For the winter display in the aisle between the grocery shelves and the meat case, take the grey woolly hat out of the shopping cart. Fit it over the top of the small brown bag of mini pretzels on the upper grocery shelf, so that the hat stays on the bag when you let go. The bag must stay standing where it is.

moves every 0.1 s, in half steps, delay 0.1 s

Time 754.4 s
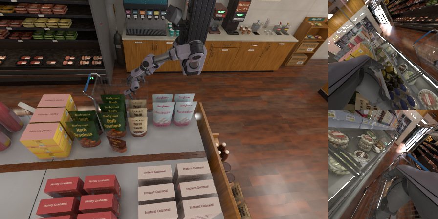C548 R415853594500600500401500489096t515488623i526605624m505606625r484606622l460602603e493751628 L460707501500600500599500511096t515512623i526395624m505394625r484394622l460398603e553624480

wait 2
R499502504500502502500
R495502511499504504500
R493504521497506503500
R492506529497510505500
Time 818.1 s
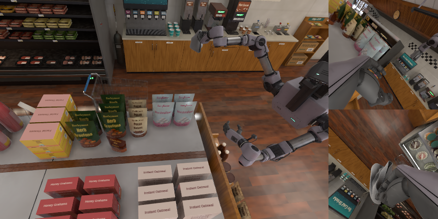C548 R589645584467500595500600500000t521535625i521551626m505547625r489547622l472548609e680636539 L630717416535521591594495465050t515486625i523421626m505420625r486420622l465420609e703746382

B496550441
B497544449
B497537456
B497529466
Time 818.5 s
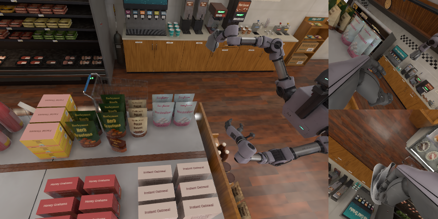C548 R624645593484500599500600500000t521535625i521551626m505546625r489547622l472548609e705636532 L635717420551521584586495449050t515486625i523421626m505420625r486420622l465420609e701746373

B497522474
B498515483
B499507491
hold
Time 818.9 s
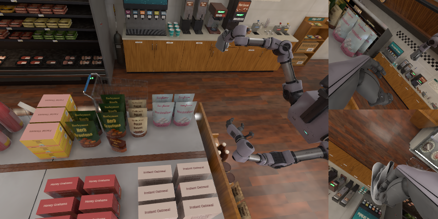C548 R641645594493500600500600500000t521535625i521551626m505546625r489547622l472548609e717636527 L638717421557521579582495443050t515486625i523421626m505420625r486420622l465420609e699746369

hold
hold
hold
hold
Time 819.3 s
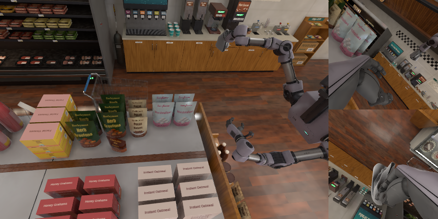C548 R642645595493500600500600500000t521535625i521551626m505546625r489547622l472548609e718636527 L638717422557521579581495442050t515486625i523421626m505420625r486420622l465420609e699746369

hold
hold
hold
hold
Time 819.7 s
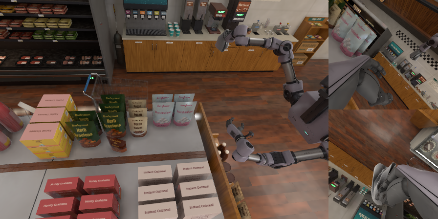C548 R642645595493500600500600500000t521535625i521551626m505546625r489547622l472548609e718636527 L638717422558521579581495442050t515486625i523421626m505420625r486420622l465420609e699746369

hold
hold
hold
hold
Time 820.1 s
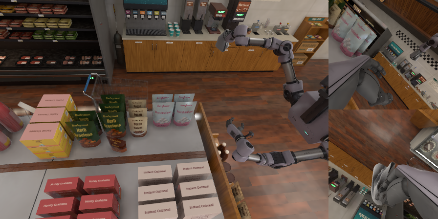C548 R642645595493500600500600500000t521535625i521551626m505546625r489547622l472548609e718636527 L638717422558521579581495442050t515486625i523421626m505420625r486420622l465420609e699746369

hold
hold
hold
hold
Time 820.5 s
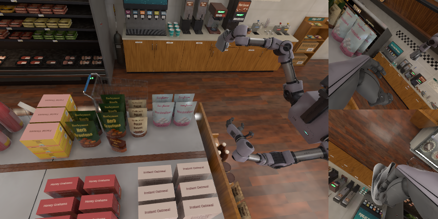C548 R642645595493500600500600500000t521535625i521551626m505546625r489547622l472548609e718636527 L638717422558521579581495442050t515486625i523421626m505420625r486420622l465420609e699746369

hold
R500512500496502501500 L499506496503498497500t500503500i500497500m500497500r500497500l499497500
R498528500491504502500 L496512489506496491500t500507500i501493500m500493500r499494500l499494500
R498544498487504503500 L496520483509492486500r499494500l499496501
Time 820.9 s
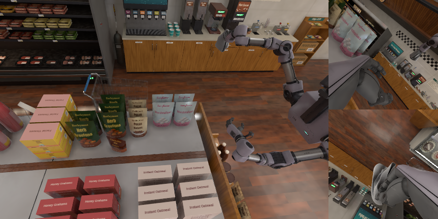C548 R642647595494502600500600498000t521535625i521551626m505546625r489547622l472548609e717636527 L638718421557519580582494443053t515487625i524419626m505419625r486418622l465418609e700747369

R498558498483506504500 L492526480512488482500m500496500
R499574496477508503500 L493532474517486479500r500498500l500499500
R498588491472508504500 L491536467520484476500i500499500
R499594487470510506500 L494540464521484472500
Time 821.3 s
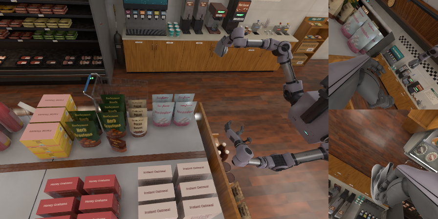C548 R642658594498514599497599486000t521535625i521551626m505547625r489547622l472548609e716638529 L636722417553506585585489448064t515492625i524414626m505414625r486414622l464415610e704752367

R501590488470510506500 L493538466521484472500
R501590486470510506500 L493536466522486472500
R502590482470510506500 L495536468522486472500
R500588480471512504500 L497536469522486472500
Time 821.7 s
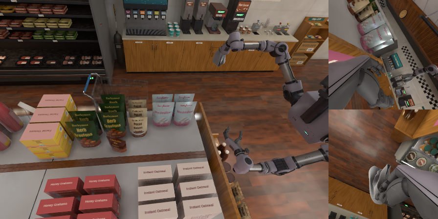C548 R642679591504535594491593465000t521535625i521552626m505547625r489547622l472548609e715642532 L634729410541482589587479455064t515493625i524413626m505413625r486413622l464413610e711760364

R503588478469512503500 L496534471524486473500
R503588476468512505500 L496534471524486473500
R505586477470510506500 L496534471522486474500
R506586473471510504500 L499534469522488474500
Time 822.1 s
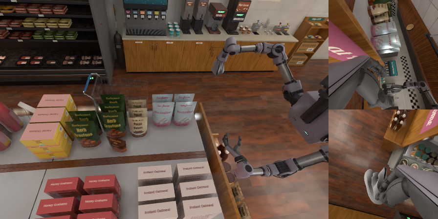C548 R642699586510555583485583447000t521535625i521552626m505547626r489547622l472548609e714646536 L633736403526460588586468460064t515493625i524413626m505413625r486413622l464413610e719766363

R506588471471512504500 L499534467524488473500
R506584471471512504500 L499536469524488473500
R507584469471510504500 L499538469524486473500
R507584467471510504500 L499536467524486475500
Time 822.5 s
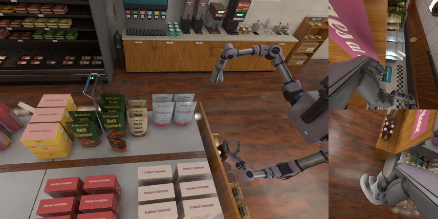C548 R644718579515572568477569432000t521535625i521552626m505548626r489547622l472548609e714652540 L631743396509442581582458461064t515493625i524413626m505413625r486413622l464413610e727771362

R510586465468510505500 L499536465526488475500
R510584465470508506500 L497534465526488475500
R508586465470508508500 L497532467526488475500
R503584466471510510500 L501532467526488475500
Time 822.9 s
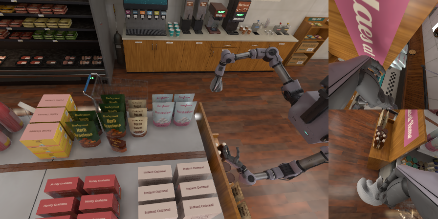C548 R646737571516585549470552420000t521536625i521552626m505548626r489547622l472548609e715660545 L630750388489428569577450460064t515493625i524413626m505413625r486413622l464413610e734775363

R501582466473510512500 L501534467528488475500
R501576466474512515500 L501534469528490475500
R499572467474514515500 L500532471527490477500
R497570469476514515500 L502534472529490478500
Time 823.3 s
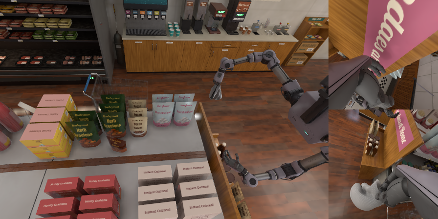C548 R646755563512595530460533414000t521536625i521552626m505548626r489547622l472548609e718669551 L629757380470420552571445456064t515493625i524413626m505413625r486413622l464413610e740778364

R496566472478514516500 L502534470529490478500
R496564472478518518500 L501534469529488478500
R496562472478518518500 L501532469529488478500
R496560472480518518500 L501532469531490478500
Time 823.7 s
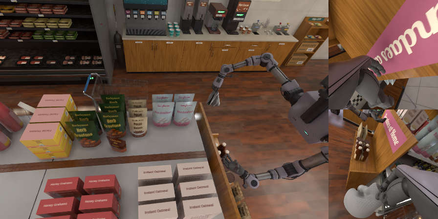C548 R645770556503599513447513416000t520536625i521552626m505549626r489547622l472548609e721678555 L629764373454418532565444449064t515493625i524413626m505413625r486413622l464413610e746780366

R497556477482520517500e515540514 L501528469531490482500
R498548481484518515500e542568523 L500526473528490484500
R498540483487516513500m500487492e544570522 L501524478523492487500
R496538479487516512500e530554513 L501522478523492487500
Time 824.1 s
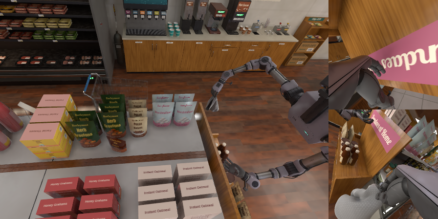C548 R644782550492600500436495424000t520536625i521552626m505549627r489547622l472548609e726689559 L629770366440421510561447442064t515493625i524413626m505413625r486413622l464413610e750781369

R499544477487518513500e523544507 L501526476528492486500
R502550474486520515500 L502530474532492484500
R502552470486522517500 L502532474532490483500
R501550466486522519500 L502532474532490483500
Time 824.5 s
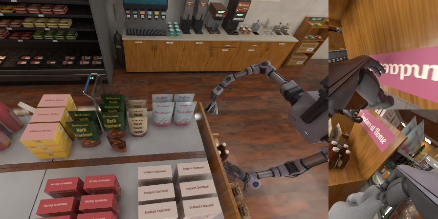C548 R644791545482598492427481434000t520536625i521552626m505549627r489547622l472548609e732700561 L629776360432427492559453435064t515493625i524413626m505413625r486413622l464413610e752781371

R500546461487522520500 L504532474534490485500
R499542457487522520500 L504530472534490485500
R500538455489522520500t501539479 L500528471534490485500
R500538451491522521500 L501528469534490487500
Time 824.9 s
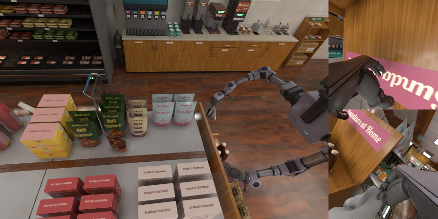C548 R643801537467593487421465449000t520536625i521553626m505550627r489547622l472548609e740714561 L629783353425440470559462428064t515493625i524413626m505413625r486413622l464413610e755782373

R499534451491524521500 L501528467536490487500
R497528450493524521500 L501526467536490487500
R496524452494526517500 L499526469536492487500
R497524450495528515500 L501526469535492489500
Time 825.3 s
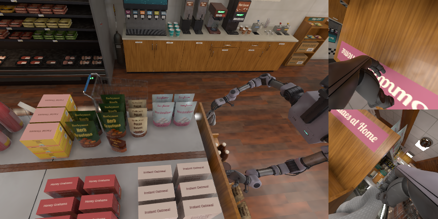C548 R643807527451587488420451465000t519537624i521553626m505550627r489547622l472548609e749730557 L629790346423458452561475425064t515493625i524413626m505413625r486413622l464413610e756782374

R498524452497530512500 L502528474535492489500
R499522451498530510500 L503530476535492489500
R497518448498530508500 L502528480535492489500
R495512439498530508500 L502528482535492489500
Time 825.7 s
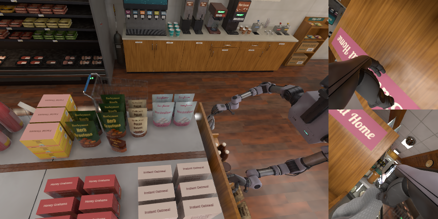C548 R642813516442581499420442486000t519537624i521553626m505550627r489547622l472548609e757752544 L629798339424481438564492424064t515493625i524413626m505413625r486413622l464413610e756782373

R492508433499530504500 L501528484535492489500
R488504434502530498500 L503530488535492489500
R486502433501532494500 L502530490537492490500
R487502438498530489500 L504528493537494490500
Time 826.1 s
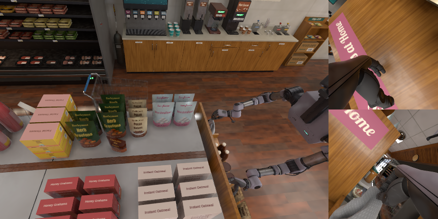C548 R640814504441580511420441502000t519537624i521553626m505550627r489547622l472548609e760765530 L630804336427502432568505427064t515493625i524413626m505413625r486413622l464413610e756782374

R484498441497528487500 L503524497537494490500
R480494440495526485500 L502522500537494492500
R476486433492522482500 L499518504537496492500
R473478425488520479500 L499518506537496492500
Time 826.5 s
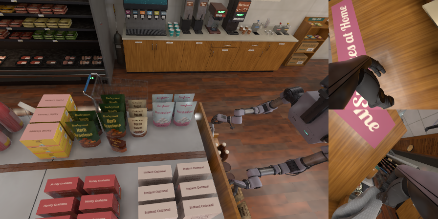C548 R637814491452585521417448521000t518537624i521553626m505551627r489547622l472548609e757777509 L630810335431525433572519433064t515493625i524413626m505413625r486413622l464413610e756782374

R477470425488514479500 L498514508534498493500e494500489
R483470429488510479500 L500514510530498492500e496502481
R488478450491506484500 L500510510522498495500e496502479
Le498502481
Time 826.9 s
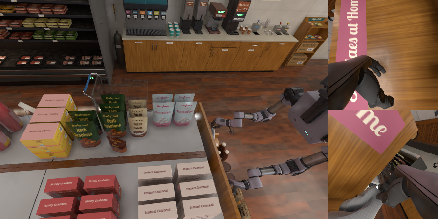C548 R633809476468593518413464534000t518536624i521552626m505550627r489547622l472548609e747782490 L630815337434545441574531441064t515493625i524413626m505413625r486413622l464413610e755782373

R500498498 Le498502481
Le498502481
L500500502e498504481
Le498502481
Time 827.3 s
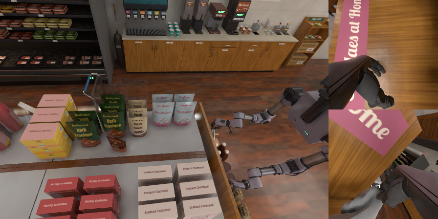C548 R632808473472594516413467536000t518536624i521552626m505550627r489547622l472548609e745782486 L630815337434549442575533442064t515493625i524413626m505413625r486413622l464413610e755782373

Le498502481
R498500500 Le498502481
Le498502481
Le498502479
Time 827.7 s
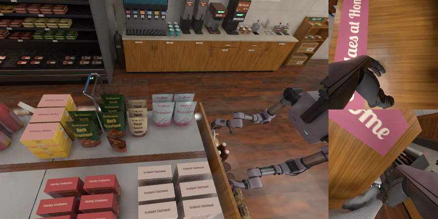C548 R632808473471594516413467536000t518536624i521552626m505550627r489547622l472548609e744782487 L630815337434549442575533442064t515493625i524413626m505413625r486413622l464413610e755782373

Le498502479
Le498502479
hold
hold
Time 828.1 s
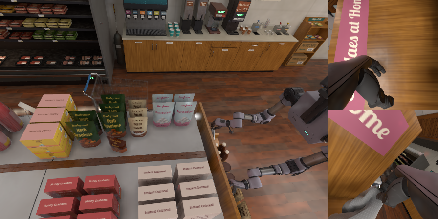C548 R632808473471594516413467536000t518536624i521552626m505550627r489547622l472548609e744782486 L630815337434549442575533442064t515493625i524413626m505413625r486413622l464413610e755782373

R500484471492504488500 L502508511515500495500
R503470441487508477500 L502516521531500490500
R508458428486506472500 L501522525536500487500
R517456430486502470500 L504528529536502485500
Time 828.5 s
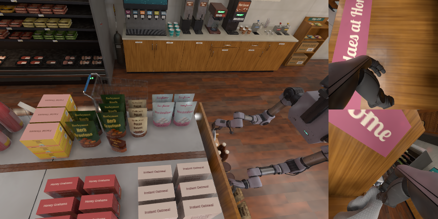C548 R633804465482598511411479541000t518536625i521552626m505550627r489547622l472548609e738782477 L631818341437559449577537448064t515493625i524413626m505413625r486413622l464413610e755782374

R525450432484500470500 L505530534536502485500
R528446437484498472500 L504528536536502485500
R530448449487498475500 L506528540536504485500
R531458462488498479500 L507524542534504485500
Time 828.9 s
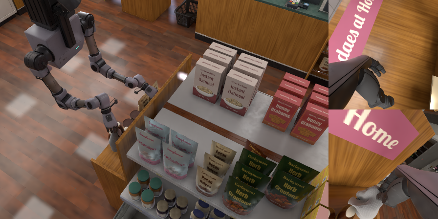C552 R419881505500600499547499412000t518536625i521552626m505550627r489547622l472548609e335866550 L488910585566575493463541584064t515493625i524413626m505413625r486413622l464413610e375867638

R495468537517500508500 L468518469483504534500
R494478525512500507500 L466514465483506534500
R497488512 L469510466483506534500
L468506464483508534500
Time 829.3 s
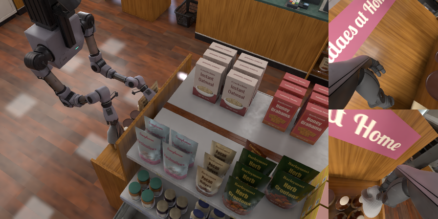C552 R419874514494599511547513413000t518536625i521552626m505550627r489547622l472548609e342864552 L480914578546587481456541580064t515493625i524413626m505413625r486413622l464413610e375866636

L469502462482508533500
L469498462482508533500
L470498463483508534500
L472500464486510535500
